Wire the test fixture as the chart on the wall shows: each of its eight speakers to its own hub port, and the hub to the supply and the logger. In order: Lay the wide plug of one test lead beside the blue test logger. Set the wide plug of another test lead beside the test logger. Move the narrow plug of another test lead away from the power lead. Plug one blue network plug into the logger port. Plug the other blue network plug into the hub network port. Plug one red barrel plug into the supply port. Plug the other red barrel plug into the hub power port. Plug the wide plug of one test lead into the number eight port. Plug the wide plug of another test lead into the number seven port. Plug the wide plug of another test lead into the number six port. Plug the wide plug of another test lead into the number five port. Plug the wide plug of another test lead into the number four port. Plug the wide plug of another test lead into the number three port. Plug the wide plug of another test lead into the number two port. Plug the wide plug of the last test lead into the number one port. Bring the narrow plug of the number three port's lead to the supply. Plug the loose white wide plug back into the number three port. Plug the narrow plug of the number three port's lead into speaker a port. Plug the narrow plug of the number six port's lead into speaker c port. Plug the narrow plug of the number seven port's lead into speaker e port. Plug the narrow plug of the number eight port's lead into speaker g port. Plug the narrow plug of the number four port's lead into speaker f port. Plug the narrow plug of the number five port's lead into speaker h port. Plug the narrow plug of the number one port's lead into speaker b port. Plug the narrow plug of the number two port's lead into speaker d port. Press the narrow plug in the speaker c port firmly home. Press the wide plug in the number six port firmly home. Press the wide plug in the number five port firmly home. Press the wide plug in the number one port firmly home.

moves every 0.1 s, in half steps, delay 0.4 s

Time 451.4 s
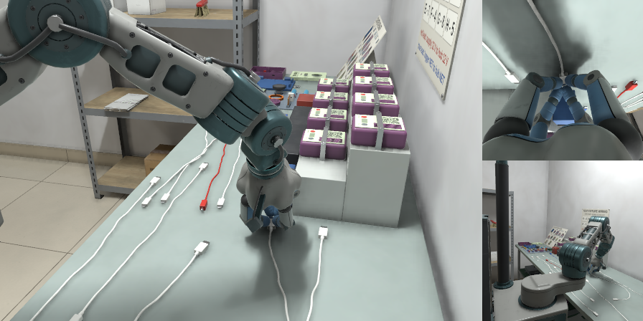C526 R516612422513588545449466579003t500487657i519500658m500509657r490500657e454515372

hold
R500500500t500497500i502500500
Ri502500500
Rt500497500i502500500
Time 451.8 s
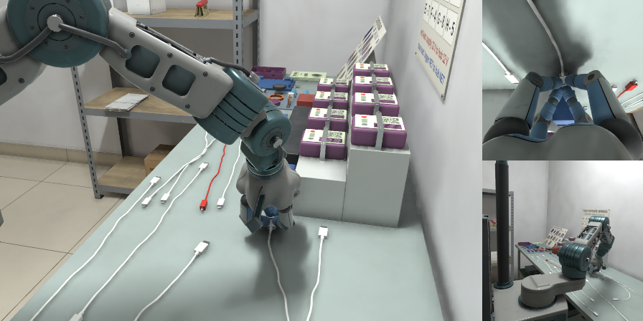C526 R516612422512588545449466579005t500486657i519500658m500509657r490500657e454515372

Rt500497500i502500500
Rt500496500i502500500
Rt500495501i502500500
Rt500495501i502500500
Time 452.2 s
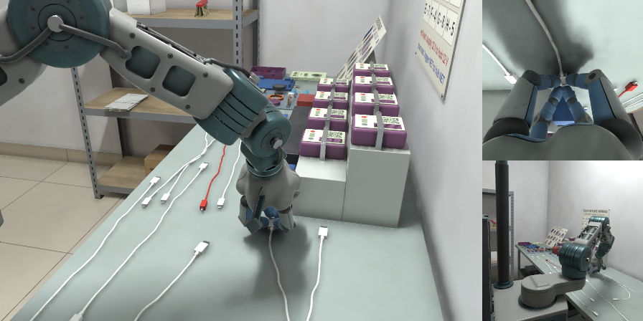C526 R516612422512588545449466579008t500482657i521500658m500509657r490500657e454515372

Rt500496501i502500500
Ri503500500
Rt500502500i499500500m500506499r494500499
R500498500m500515501r486500501
R500494500m500514501
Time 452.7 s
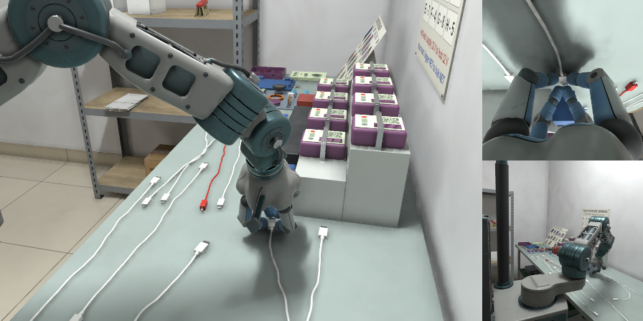C526 R516612422512588545449466579015t500475658i524500658m500509657r490500657e454515372

R500486500m500509501r491500501
R500480500
R500470500497500501500r499500500
R500464500496500503500
